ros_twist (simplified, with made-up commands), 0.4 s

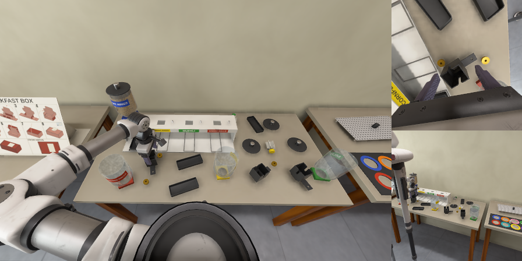R 640 219 112, 0 0 -100, -99 11 0, 84. Base. Head 1 49. Camera 248 1 735, 66 1 -75, 1 -100 0

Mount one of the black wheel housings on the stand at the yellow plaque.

twist: {linear: {x: 0.002, y: 0.001, z: -0.001}, angular: {x: 0.01, y: -0.01, z: -0.04}}
gripper: {position: 0.084}
cmd_vel: {linear: {x: 0.000, y: 0.000}, angular: {z: 0.000}}
head: {pan: 0.00, tilt: 0.00}
